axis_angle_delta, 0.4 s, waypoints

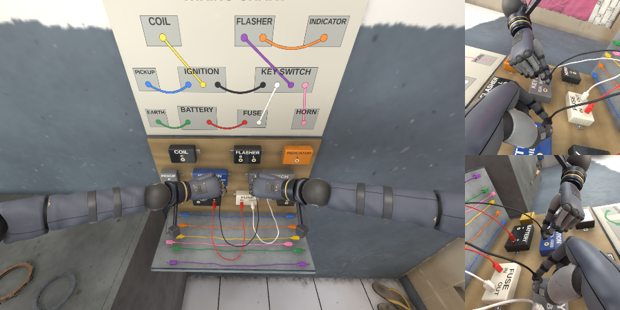R 573 -87 231, 65 14 -75, 3 98 21, 1, tips 14 34 125, 16 57 126, 7 44 65, -10 42 58, -22 41 53. L 578 40 230, 63 -31 -71, 2 93 -38, 1, tips 15 -36 124, 16 -59 125, 7 -45 65, -10 -43 57, -22 -41 52. Base. Head 0 39. Camera 136 -1 742, 78 -1 -62, -1 -100 0

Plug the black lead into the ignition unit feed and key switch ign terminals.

right position: 0.4 0.1 0.0; rotation: 0.00 0.45 -0.89 1.1; gripper: 0.0; thumb: 0.1 0.9 -0.3; index: 0.2 -0.9 -0.3; middle: 0.0 0.0 0.0; ring: 0.0 0.0 0.0; little: 0.1 0.0 -0.1
left position: 0.2 0.0 0.1; rotation: 0.00 1.00 0.00 1.0; gripper: 0.0; thumb: 0.1 -0.6 -0.1; index: 0.1 0.6 -0.2; middle: 0.0 0.0 0.0; ring: 0.0 0.0 0.0; little: 0.0 0.0 0.0
base: 0.0 0.0 0.0
